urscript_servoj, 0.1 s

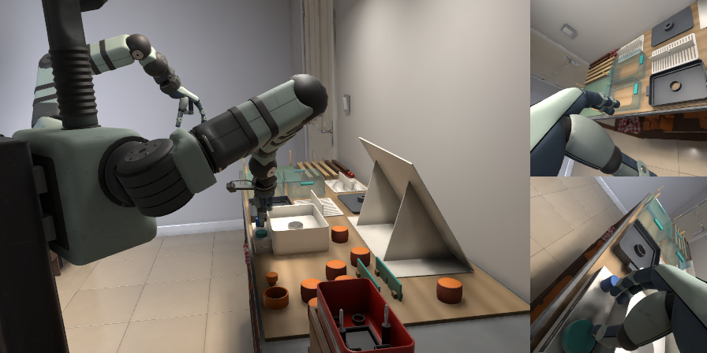R joints 115 22 55 107 31 9 -50, 503 -15 84, -1 0 -100, 73 68 -1, 38, tips 12 14 105, 20 65 105, 5 65 105, -9 33 55. L joints 156 45 54 103 71 -17 -36, 499 261 350, 0 0 -100, -100 0 0, 81, tips 13 11 103, 20 -89 104, 6 -89 105, -8 -33 56. Torso joints 752. Base. Camera -257 -762 462, 70 67 -23, 68 -73 -6
servoj([1.9988, 0.3867, 0.9537, 1.8669, 0.5427, 0.1612, -0.8704]) # right
rq_move(133) # right
set_thumb([0.012, 0.014, 0.105]) # right
set_index([0.020, 0.065, 0.105]) # right
set_middle([0.005, 0.065, 0.105]) # right
set_ring([-0.009, 0.033, 0.055]) # right
servoj([2.7276, 0.7773, 0.9369, 1.7927, 1.2393, -0.2905, -0.6210]) # left
rq_move(0) # left
set_thumb([0.013, 0.011, 0.103]) # left
set_index([0.020, -0.089, 0.104]) # left
set_middle([0.006, -0.089, 0.105]) # left
set_ring([-0.008, -0.033, 0.056]) # left
set_torso([0.752])
set_base([0.000, 0.000, 0.0000])

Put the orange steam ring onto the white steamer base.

servoj([2.0030, 0.3887, 0.9552, 1.8707, 0.5441, 0.1604, -0.8687]) # right
rq_move(130) # right
set_thumb([0.012, 0.013, 0.105]) # right
set_index([0.020, 0.066, 0.106]) # right
set_ring([-0.008, 0.033, 0.054]) # right
servoj([2.7277, 0.7777, 0.9369, 1.7937, 1.2393, -0.2901, -0.6207]) # left
set_thumb([0.013, 0.010, 0.103]) # left
set_index([0.019, -0.089, 0.104]) # left
set_base([0.000, 0.000, 0.0003])
